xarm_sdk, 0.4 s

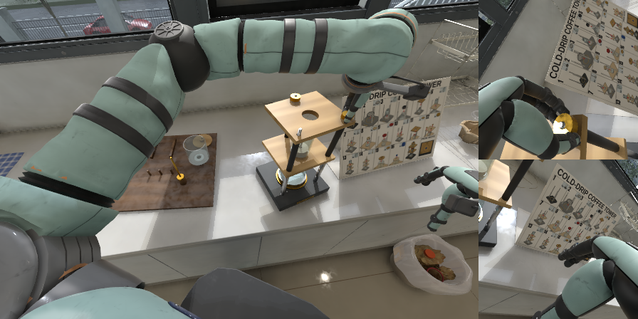R 397 -227 1054, 0 0 -100, 100 0 0, 81, tips 13 -10 103, 18 89 104, 3 90 105. L 556 -67 1100, 0 -1 -100, -99 11 0, 20, tips 15 -22 104, 20 -55 105, 4 -54 105. Base. Head 22 45. Camera 120 29 1384, 58 27 -77, 37 -93 -4
right.set_servo_cartesian([397.2, -227.1, 1053.5, 180.0, -0.2, 89.9])
right.set_gripper_position(850)
right.move_thumb(12.7, -10.4, 103.3)
right.move_index(17.8, 89.0, 104.3)
right.move_middle(3.4, 89.6, 105.3)
left.set_servo_cartesian([555.7, -66.7, 1100.2, 179.9, -0.5, -96.5])
left.set_gripper_position(206)
left.move_thumb(14.6, -22.1, 104.0)
left.move_index(20.0, -54.7, 104.7)
left.move_middle(4.5, -53.8, 104.5)
base.move(0.0, 0.0, 0.0)
head.move(22.1, 44.7)

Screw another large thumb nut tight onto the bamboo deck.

right.set_servo_cartesian([398.2, -227.1, 1053.3, 180.0, -0.2, 89.9])
right.move_thumb(12.6, -10.3, 103.3)
left.set_servo_cartesian([555.8, -66.2, 1094.5, 179.9, -0.5, -104.0])
left.set_gripper_position(45)
left.move_thumb(13.6, -51.4, 91.9)
left.move_index(18.1, -40.8, 99.9)
left.move_middle(4.4, -39.3, 97.9)
base.move(0.1, 0.0, 0.0)
